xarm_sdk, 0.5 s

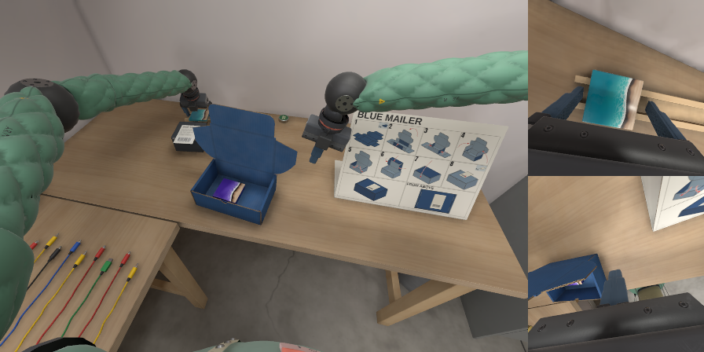R 625 -125 195, 4 16 -99, -31 -93 -17, 0. L 1086 341 28, 34 -1 -94, -1 -100 0, 110. Base. Head 2 48. Camera 145 2 656, 66 2 -75, 3 -100 0
right.set_servo_cartesian([625.3, -125.2, 194.7, -170.2, 0.6, -18.3])
right.set_gripper_position(0)
left.set_servo_cartesian([1085.7, 340.9, 28.4, 179.9, -20.0, -0.7])
left.set_gripper_position(850)
base.move(0.0, 0.0, 0.0)
head.move(2.0, 48.0)

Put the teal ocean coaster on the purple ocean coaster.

right.set_servo_cartesian([625.7, -125.0, 194.5, -170.2, 0.6, -18.3])
left.set_servo_cartesian([1085.9, 340.6, 28.3, 179.9, -20.0, -0.7])
left.set_gripper_position(583)
head.move(2.1, 47.9)
